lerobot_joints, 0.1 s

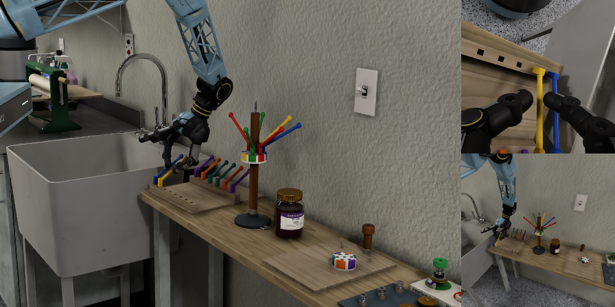R joints -9 63 34 92 -16 52 -97, 540 410 99, -45 8 -89, -68 61 40, 12, tips 0 -19 176, 30 125 157, 0 17 178, -30 125 157. Torso joints 604. Camera 579 -1423 612, 7 96 -25, 100 -7 1
{"j1.pos": -9.5, "j2.pos": 63.1, "j3.pos": 34.2, "j4.pos": 91.9, "j5.pos": -15.6, "j6.pos": 52.5, "j7.pos": -96.7, "grip.pos": 8, "thumb_x.pos": 0.0, "thumb_y.pos": -18.5, "thumb_z.pos": 175.8, "index_x.pos": 30.3, "index_y.pos": 124.8, "index_z.pos": 156.9, "middle_x.pos": 0.0, "middle_y.pos": 16.5, "middle_z.pos": 178.1, "ring_x.pos": -30.3, "ring_y.pos": 125.1, "ring_z.pos": 156.6, "t1.pos": 603.8}

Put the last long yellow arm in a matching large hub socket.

{"j1.pos": -9.6, "j2.pos": 63.2, "j3.pos": 34.0, "j4.pos": 92.1, "j5.pos": -15.6, "j6.pos": 52.0, "j7.pos": -96.3, "grip.pos": 8, "thumb_x.pos": 0.0, "thumb_y.pos": -18.9, "thumb_z.pos": 176.0, "index_x.pos": 30.3, "index_y.pos": 124.8, "index_z.pos": 157.0, "middle_x.pos": 0.0, "middle_y.pos": 16.8, "middle_z.pos": 178.3, "ring_x.pos": -30.3, "ring_y.pos": 124.8, "ring_z.pos": 156.8, "t1.pos": 603.6}
